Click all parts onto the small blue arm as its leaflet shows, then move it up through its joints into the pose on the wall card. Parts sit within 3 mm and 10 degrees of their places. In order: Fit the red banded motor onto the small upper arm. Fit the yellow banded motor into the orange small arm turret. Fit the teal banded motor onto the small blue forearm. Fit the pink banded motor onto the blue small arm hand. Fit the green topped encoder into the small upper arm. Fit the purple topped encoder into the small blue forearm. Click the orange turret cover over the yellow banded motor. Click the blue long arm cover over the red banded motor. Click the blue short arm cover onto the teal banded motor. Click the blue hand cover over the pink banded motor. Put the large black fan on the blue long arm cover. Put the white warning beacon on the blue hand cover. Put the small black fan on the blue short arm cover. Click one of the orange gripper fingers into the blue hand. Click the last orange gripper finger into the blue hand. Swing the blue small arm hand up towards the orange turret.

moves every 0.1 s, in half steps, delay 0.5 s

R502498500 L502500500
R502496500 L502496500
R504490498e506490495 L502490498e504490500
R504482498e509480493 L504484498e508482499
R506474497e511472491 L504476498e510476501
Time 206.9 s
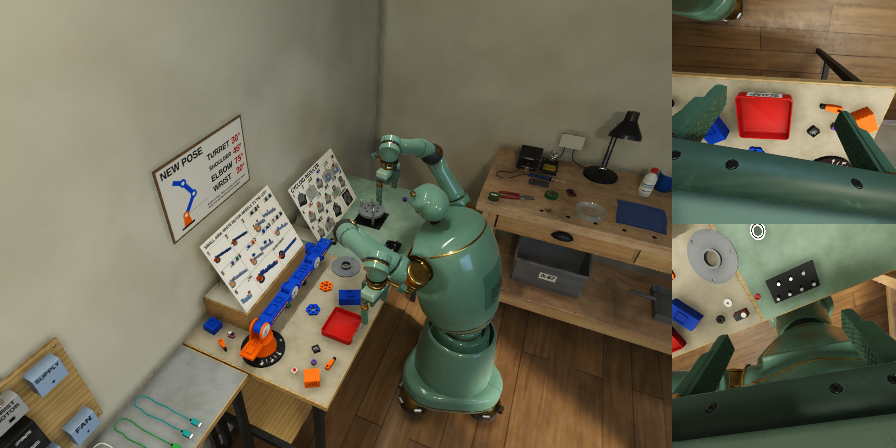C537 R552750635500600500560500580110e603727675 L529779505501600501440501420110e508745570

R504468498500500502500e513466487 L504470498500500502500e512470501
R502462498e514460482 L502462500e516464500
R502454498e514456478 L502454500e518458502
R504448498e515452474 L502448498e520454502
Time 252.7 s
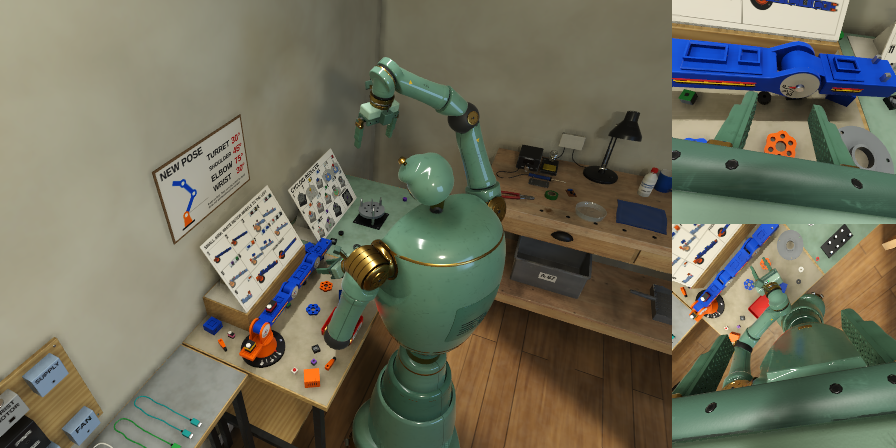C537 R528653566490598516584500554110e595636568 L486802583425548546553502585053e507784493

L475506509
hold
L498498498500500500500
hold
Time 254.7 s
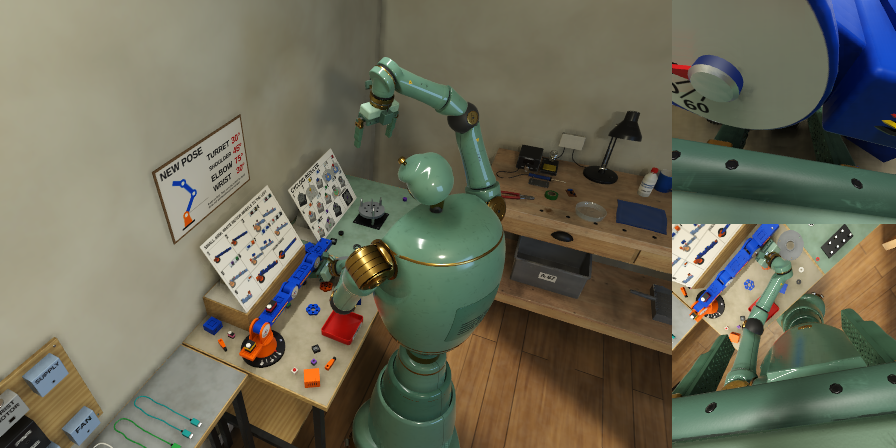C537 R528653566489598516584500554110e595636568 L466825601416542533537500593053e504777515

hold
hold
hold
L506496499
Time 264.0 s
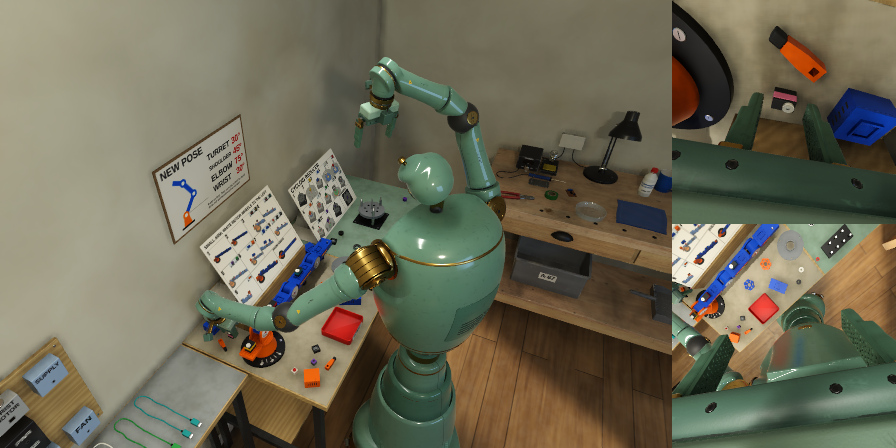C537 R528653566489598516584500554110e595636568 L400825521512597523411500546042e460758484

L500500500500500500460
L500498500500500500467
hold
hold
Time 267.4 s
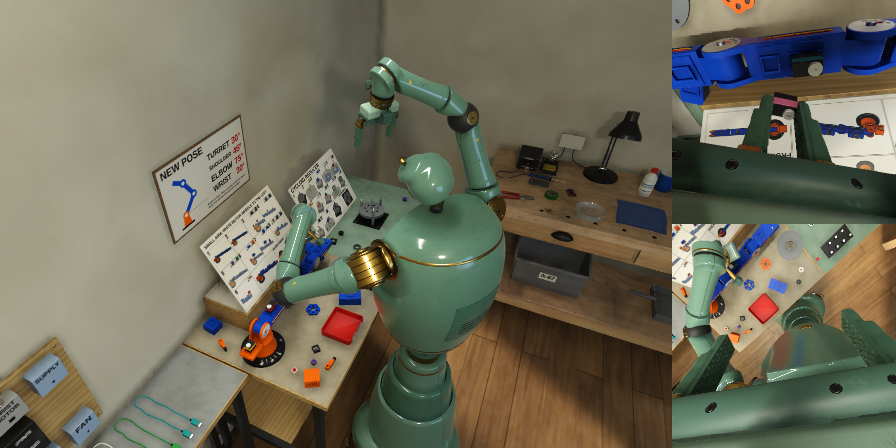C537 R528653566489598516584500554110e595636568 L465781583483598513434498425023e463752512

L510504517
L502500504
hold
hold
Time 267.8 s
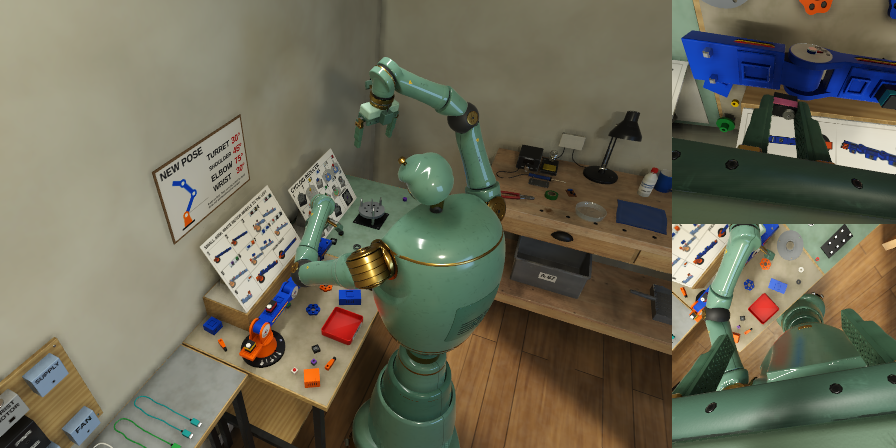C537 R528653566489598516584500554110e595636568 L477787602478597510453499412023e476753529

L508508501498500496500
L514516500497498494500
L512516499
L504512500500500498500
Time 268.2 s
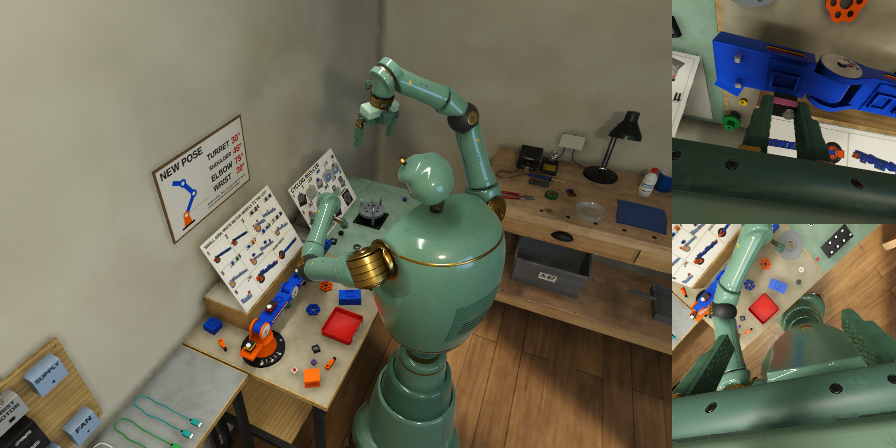C537 R528653566489598516584500554110e595636568 L478788605477597511456500410023e477753531

L500510500
L500508500
L500508500
L498508500
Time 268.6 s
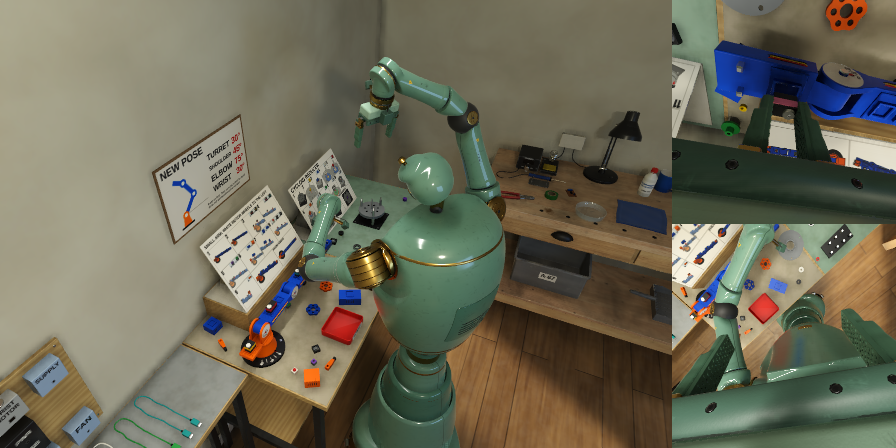C537 R528653566489598516584500554110e595636568 L480791606479597510457500410023e479753531

L498506500
L500506498
L500512498
L502516498
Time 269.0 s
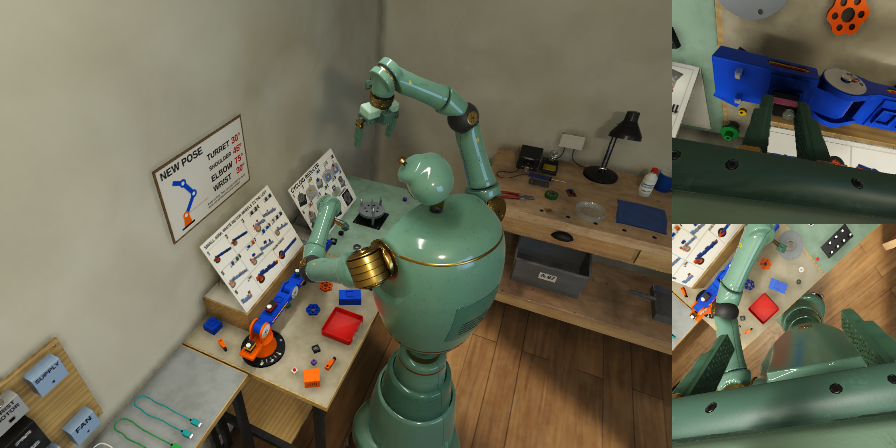C537 R528653566489598516584500554110e595636568 L480793606480597510457500410023e479754531

L502518498
hold
L500508502
L500504500
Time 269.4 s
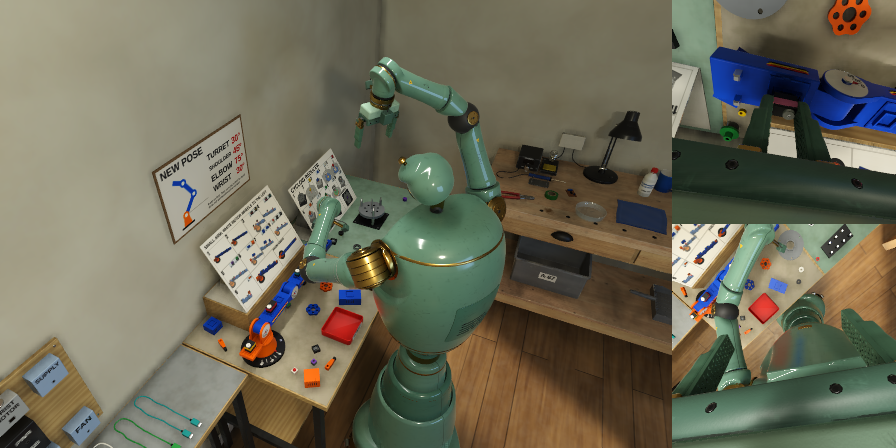C537 R528653566489598516584500554110e595636568 L480793606479597511457501410023e479754531

hold
hold
hold
L502504500500500498518
hold
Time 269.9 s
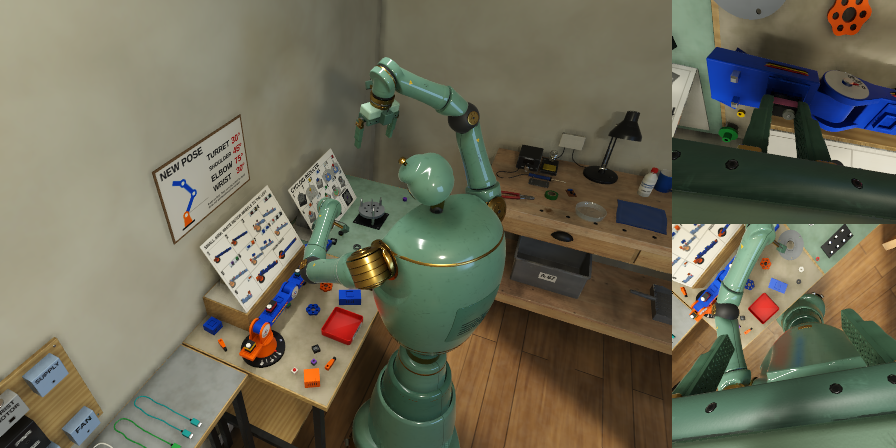C537 R528653566489598516584500554110e595636568 L480794605479597510457500410023e479755530

L500500502
hold
hold
hold
L500496498
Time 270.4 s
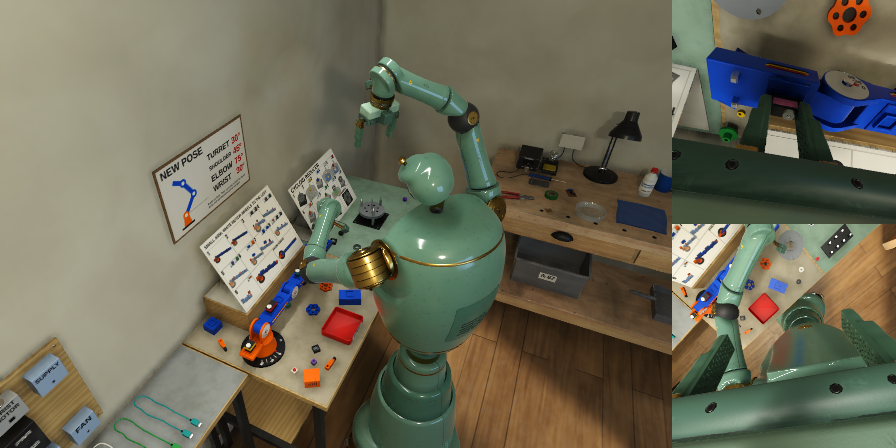C537 R528653566489598516584500554110e595636568 L480795605479597510457500410041e479755530

L502480498
L506464495500502500500
L520464480498510504500
L534476464497522508500
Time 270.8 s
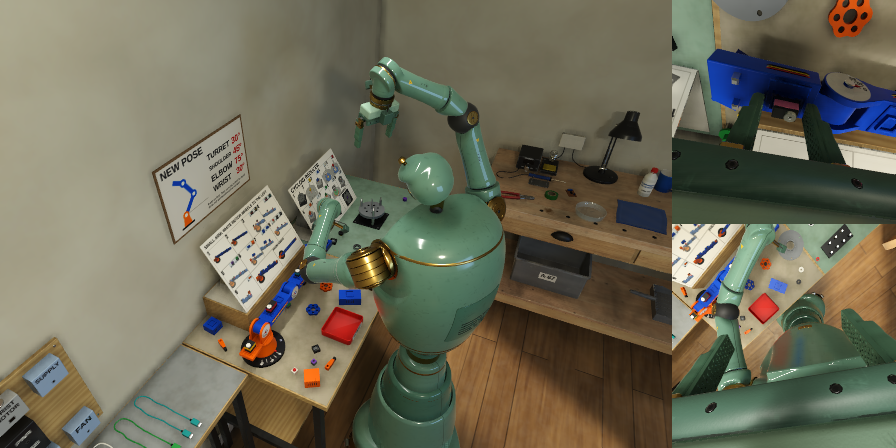C537 R528653566489598516584500554110e595636568 L480795606480597510457500410041e479755530

L542488457496542515500
L541496455492558521500
L543500453489566525500e483504478
L541500451485568528500e474488483
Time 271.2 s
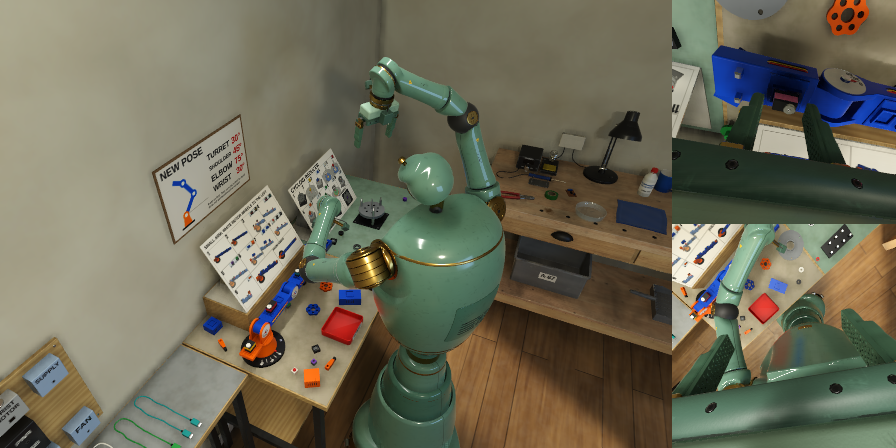C537 R528653566489598516584500554110e595636568 L481790605479597511456500410041e478754530

L530500448483566530500e458470487
L518500442483564530500e450456487
L499500438479564530500e451462477
L485500437477564533500e455464473
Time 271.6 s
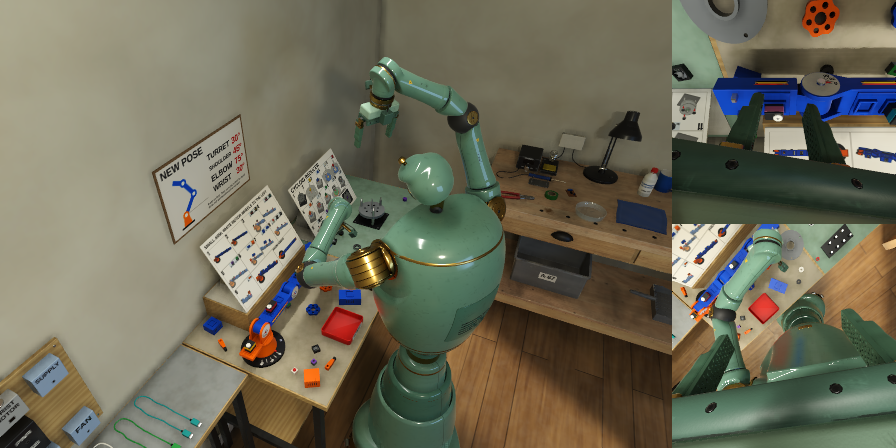C537 R528653566489598516584500554110e595636568 L490787596471595516429490431041e475756524

L477500438475562533500e460472466
L470498443474560535500
L465500458474558537500
L461504472472558537500
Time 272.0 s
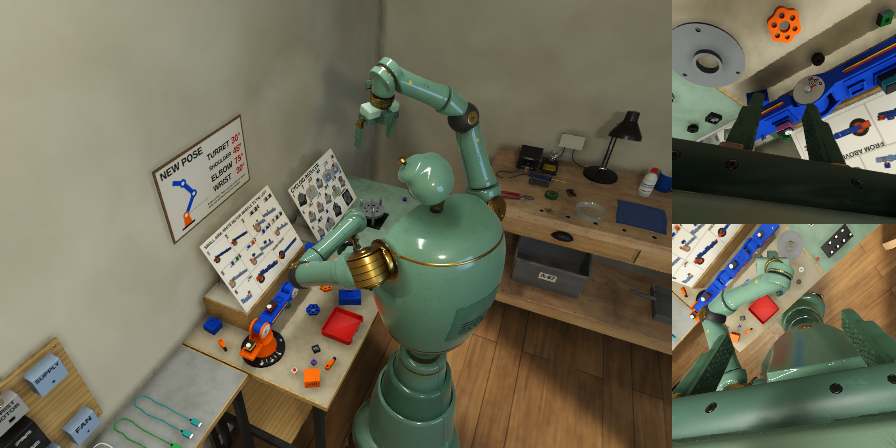C537 R528653566489598516584500554110e595636568 L495787584460589523410466474041e466749521

L458508483470556538500
L458514489470554540500
L462522484468552540500
L465530474466550542500
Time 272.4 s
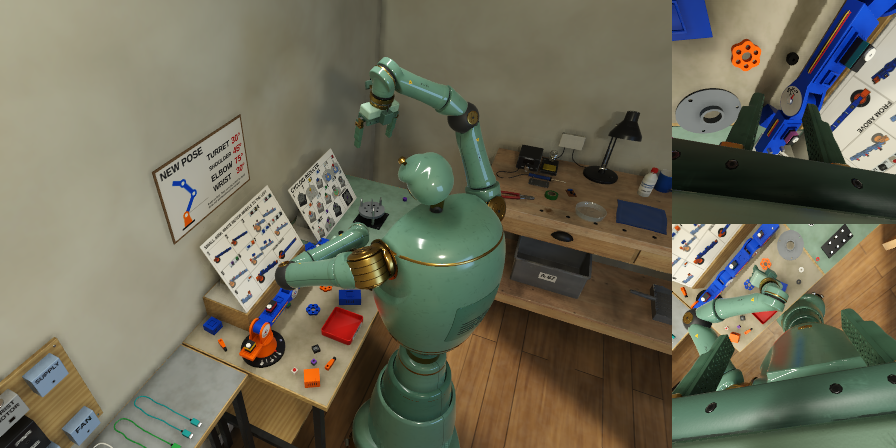C537 R528653566489598516584500554110e595636568 L489786572450581529421443522041e458745513

L470536463466548542500
L475542453464546542500
L481546436462546542500
L486550425463544544500
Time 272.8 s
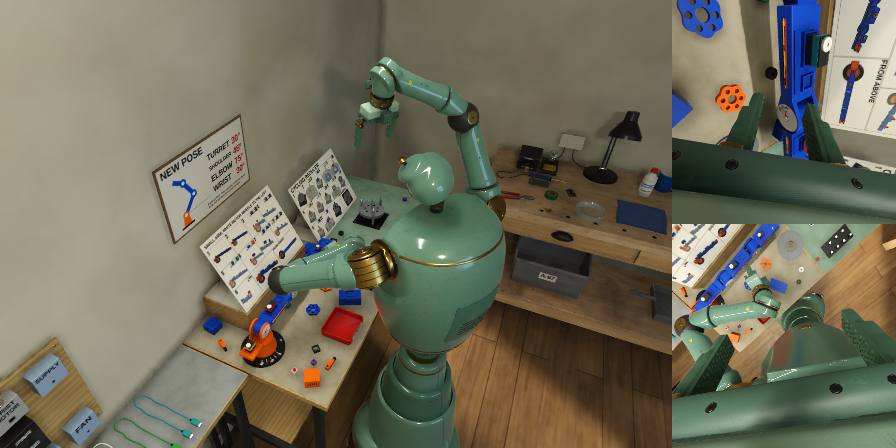C537 R528653566489598516584500554110e595636568 L481789569441573536457435562041e454743506

L485552437461540545500
L479552456461538545500e508516495
L470548479462534542500e507516493
L461546496468526536500e507516491
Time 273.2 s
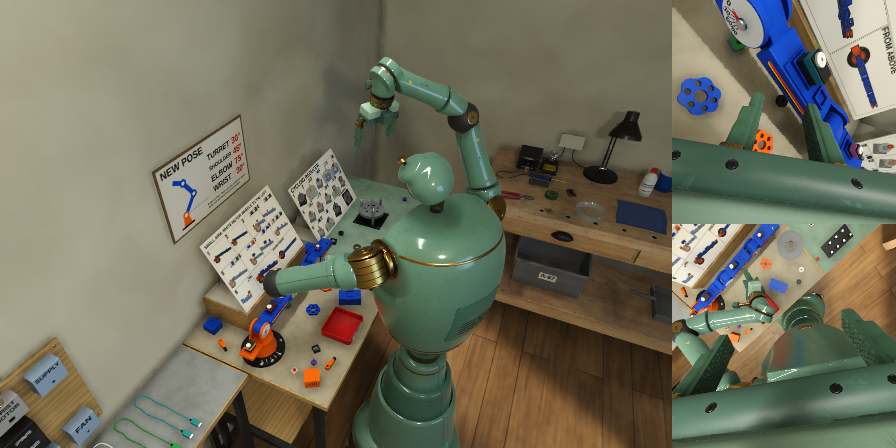C537 R528653566489598516584500554110e595636568 L474797560433562541504449586041e452741501

L457534511482514520500e501504494
L460518521493506507500e494490503
L475506515
hold
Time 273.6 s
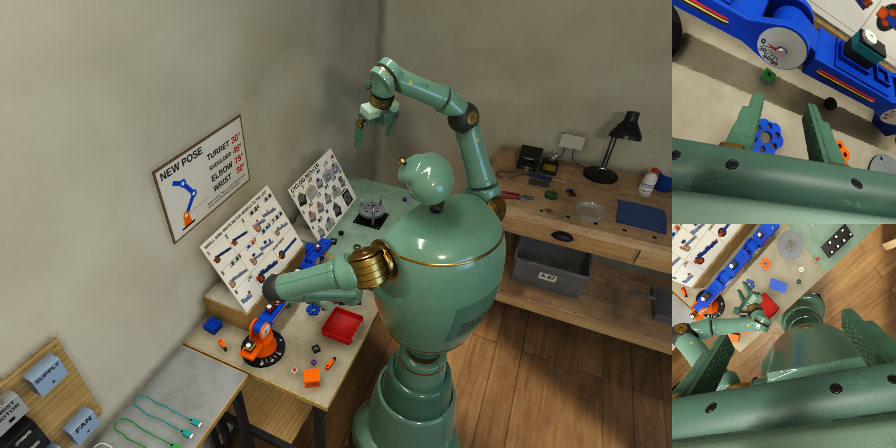C537 R528653566489598516584500554110e595636568 L470809548427551546543483589041e453745498

hold
hold
L489512507e502504498
L475526513e504508498
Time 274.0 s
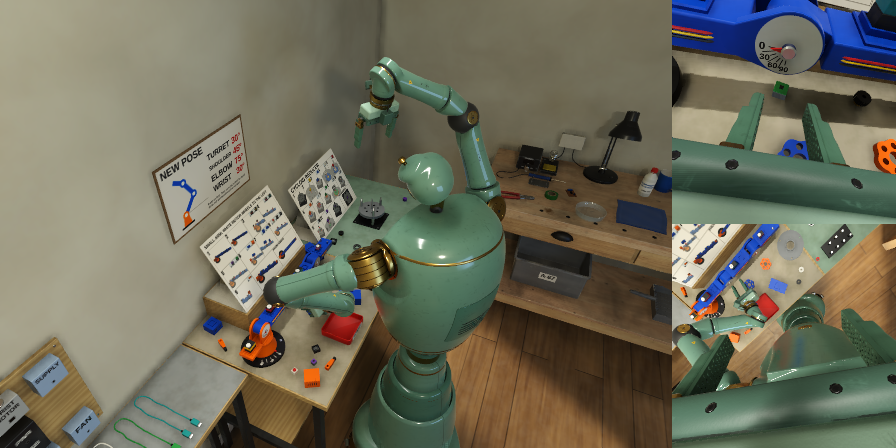C537 R528653566489598516584500554110e595636568 L461815551425546547553500585041e453744498

L468534518e504506500
L462532522e504506500
L468524520e502504502
L475518515
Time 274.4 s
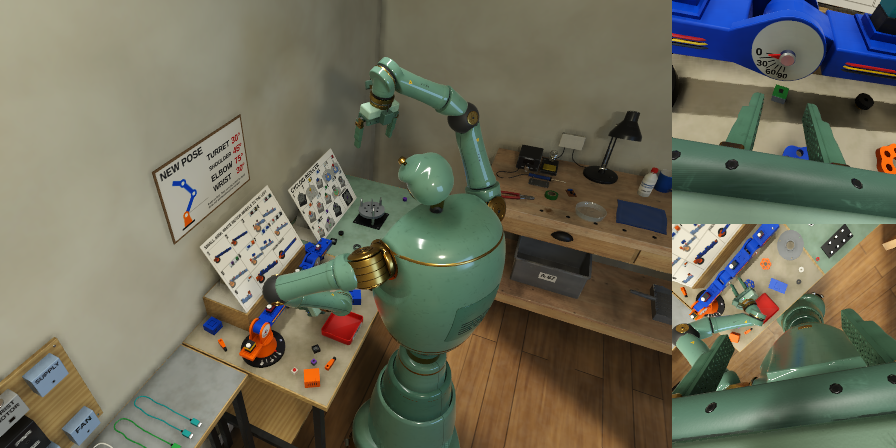C537 R528653566489598516584500554110e595636568 L461815551425547547553500585041e453744498

L479512512
L483508510
L491504505
hold
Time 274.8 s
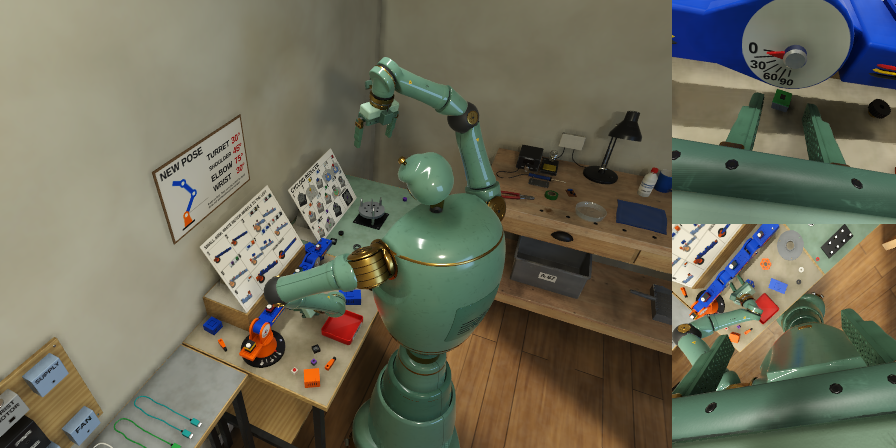C537 R528653566489598516584500554110e595636568 L453822556425546546552500585041e454746498

hold
L502500500500500498460
hold
L500498500500500500500
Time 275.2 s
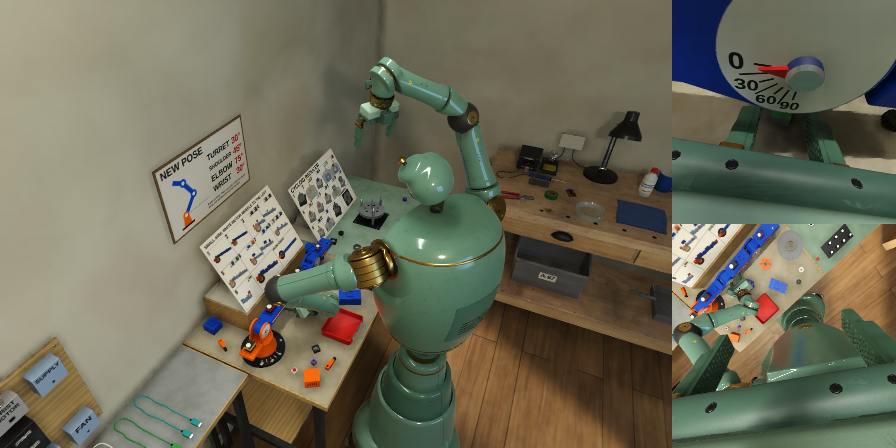C537 R528653566489598516584500554110e595636568 L449825558425547547553500585041e454746500

hold
hold
hold
L504498498
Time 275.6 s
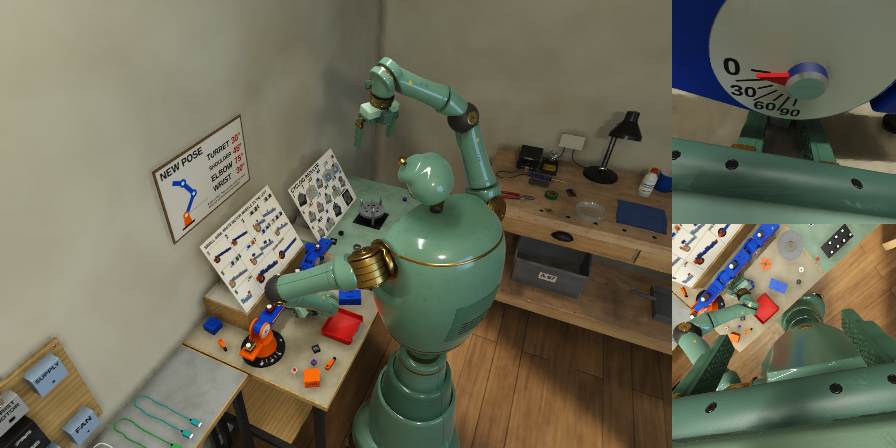C537 R528653566489598516584500554110e595636568 L449825558425547547553500585019e454745500

L515492490
L526484483
L534478478
L538476478
L538474478
L536474478
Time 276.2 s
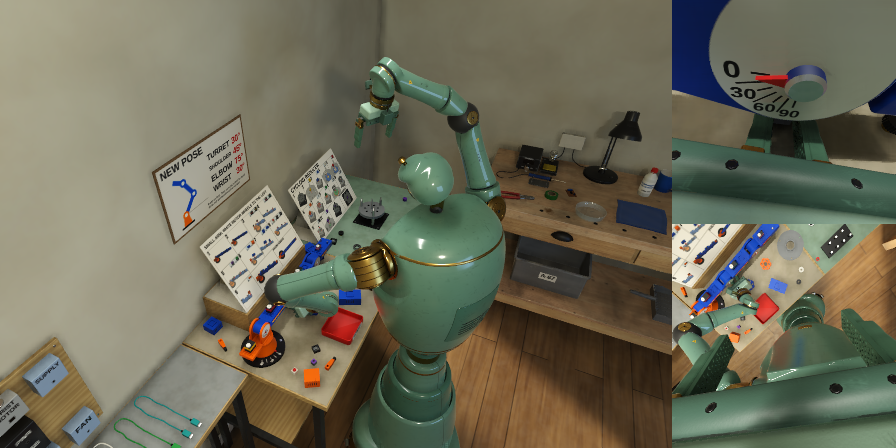C537 R528653566489598516584500554110e595636568 L449824558425547547553500585019e454746499

L536470480e500506486
L532462480e500502486
L532444480e497498476
L530424481502498500500e495496470
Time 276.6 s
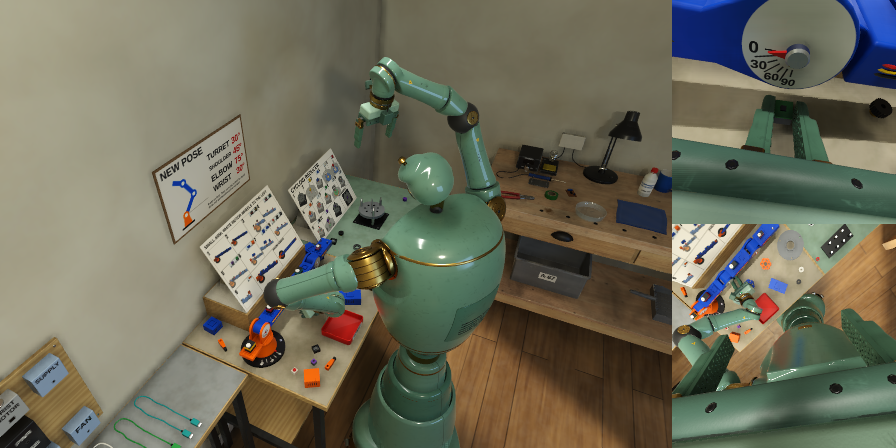C537 R528653566489598516584500554110e595636568 L456820553425547547553500585019e453747495

L523402485500496500500e490490467
L512386499500496502500e491486473
L494392537500496504500e492484503
L480406573500496502500e494482535
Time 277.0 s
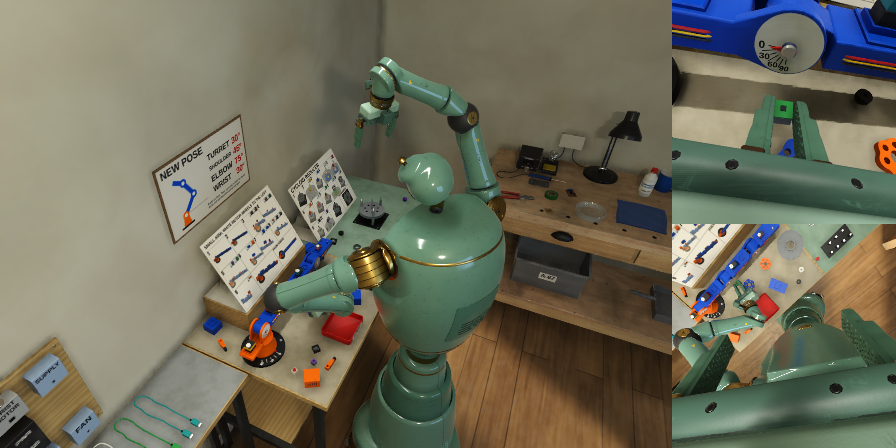C537 R528653566489598516584500554110e595636568 L464812549425548546553500585019e453747491

L473406583500496502500e491476545
L468402572500496502500e488466540
L449406546502496500500
L425420516502496500500
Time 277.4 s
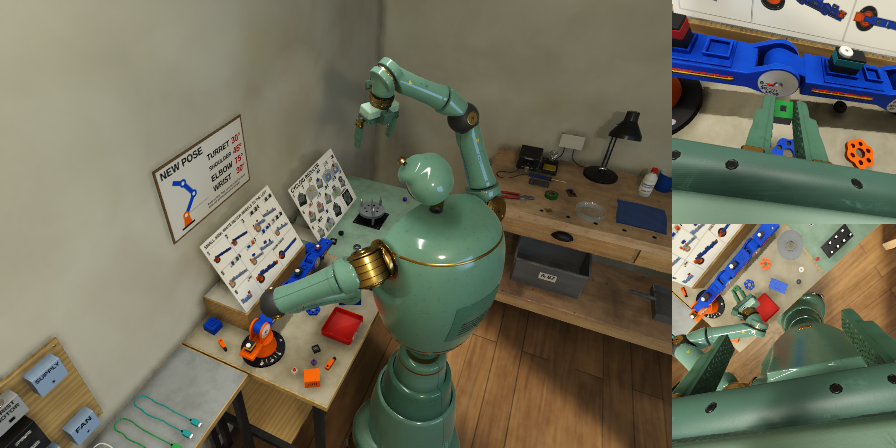C537 R528653566489598516584500554110e595636568 L468791547425548545551500586019e451744486

L409460478
L407504446500498500500
L433546425500496500500
L469574417500496500500
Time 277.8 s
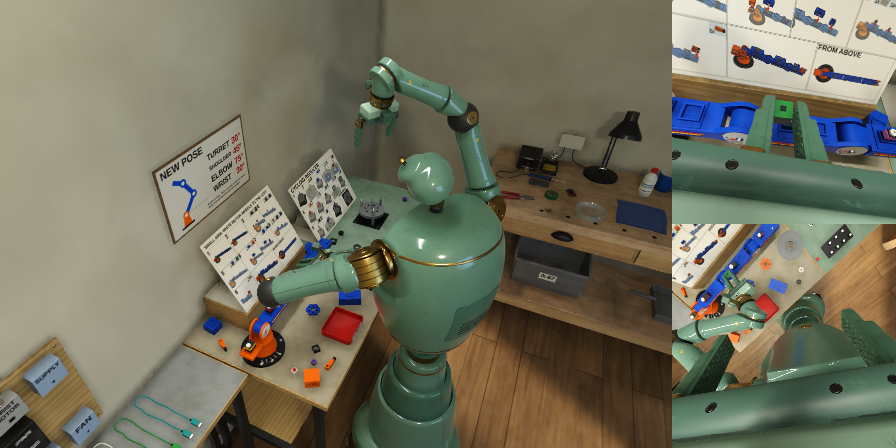C537 R528653566489598516584500554110e595636568 L461770563423547542548500588019e448736493

L501584419500496500500
L520580425
L526562441500498500500
L522542459
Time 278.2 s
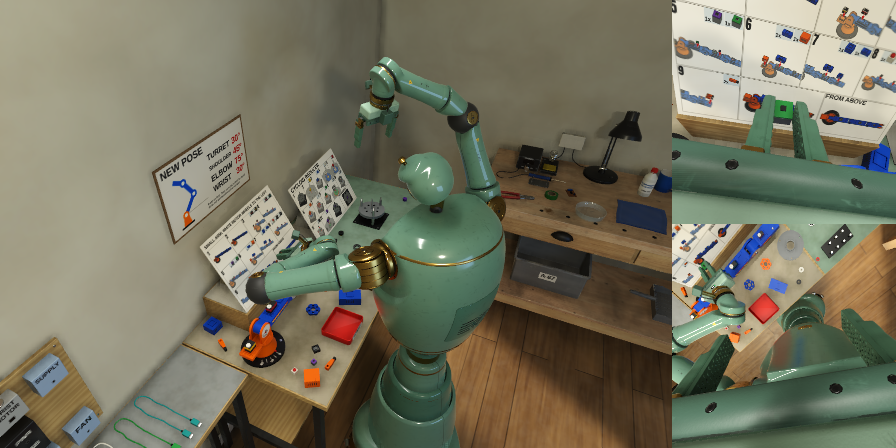C537 R528653566489598516584500554110e595636568 L442765557422547541546500589019e444725475

L512520479
L503506494498498500500
hold
hold
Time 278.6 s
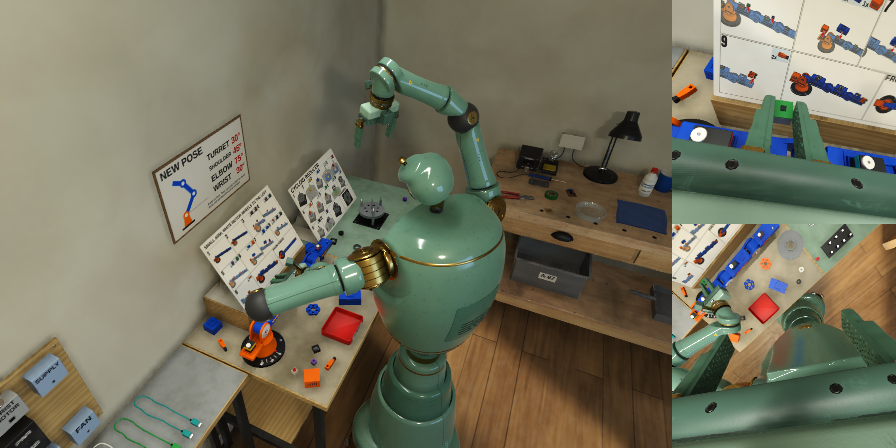C537 R528653566489598516584500554110e595636568 L443782541421547539544500590019e447728466

hold
hold
L502510500502502500500
L504520500504502500500
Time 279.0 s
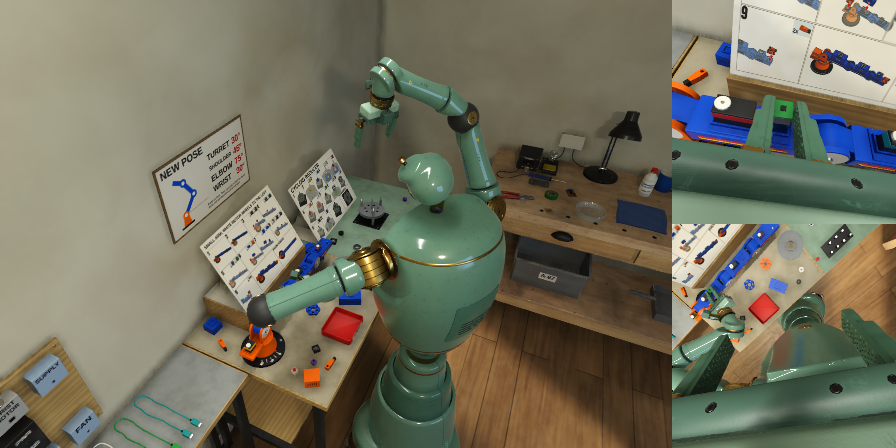C537 R528653566489598516584500554110e595636568 L445786537420547538543500590019e447730465

L504520498e499504508
L502516498
L498510502
L498508502
L500506502
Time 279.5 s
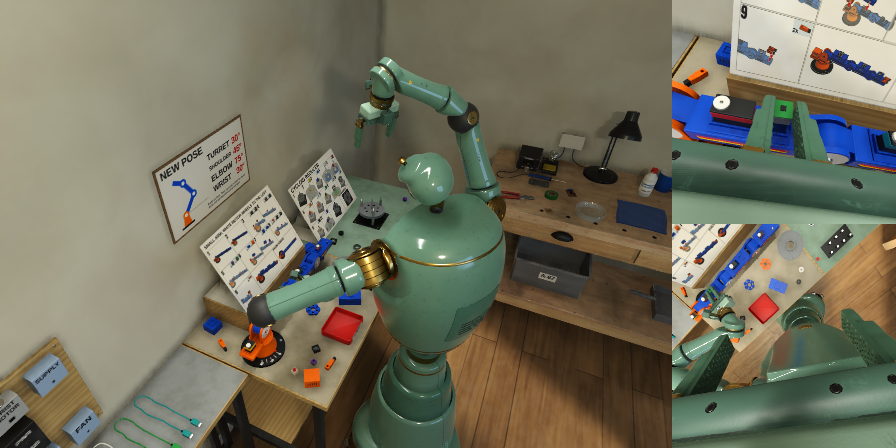C537 R528653566489598516584500554110e595636568 L445788537421547539544500590019e447731466

L500506500
L500512500
L500516500
L502512500
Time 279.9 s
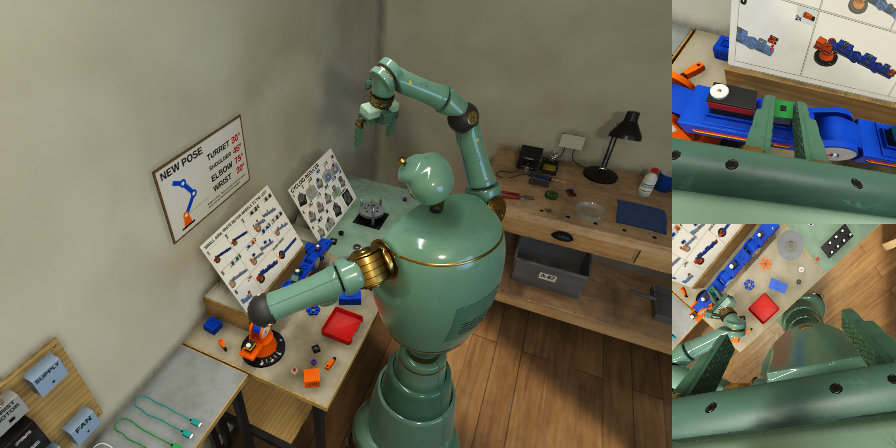C537 R528653566489598516584500554110e595636568 L445791537421546539544499590019e447731467

hold
L500510500500502496500
L500506500
hold
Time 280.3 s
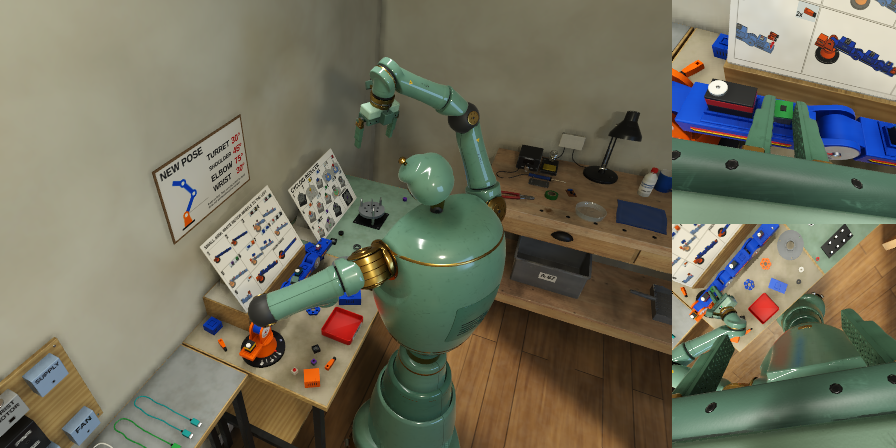C537 R528653566489598516584500554110e595636568 L445792537420546539544499590019e447732468

hold
hold
L502506500500502498514
L502506500500502498509
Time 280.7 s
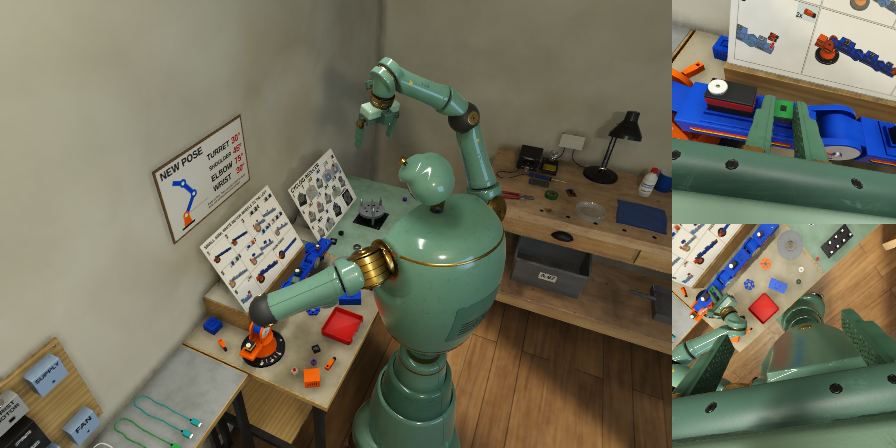C537 R528653566489598516584500554110e595636568 L445792537420545540544499590019e447732467

hold
L500498500500500498500
hold
hold
hold
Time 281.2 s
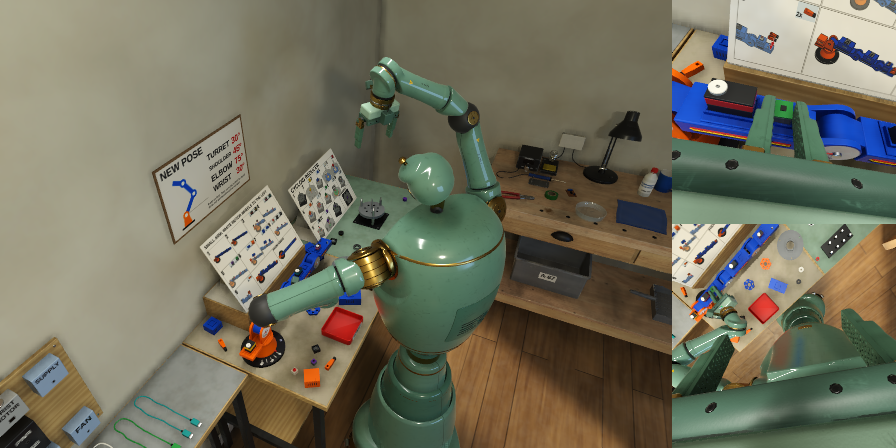C537 R528653566489598516584500554110e595636568 L445793537420546540544499590033e447732467

hold
hold
hold
L508494497
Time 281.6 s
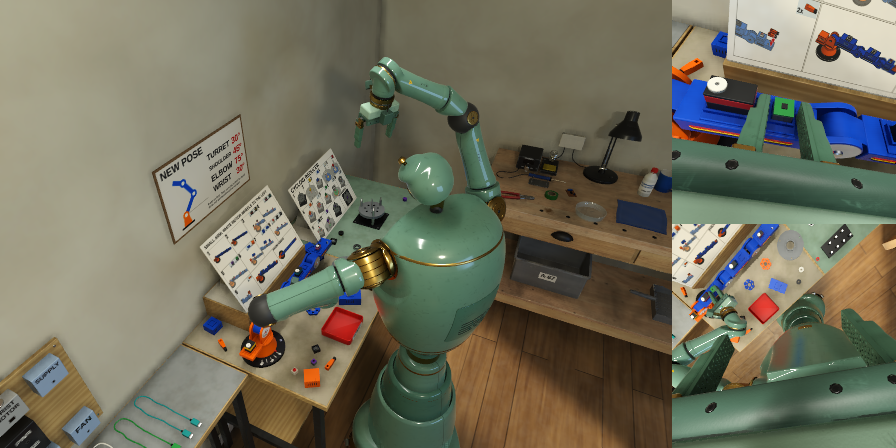C537 R528653566489598516584500554110e595636568 L445793537421546540544498590028e447732467

L519482492
L524470481
L519460470
L495462474489506489500
L463476490471516471500
L457484493461524458500
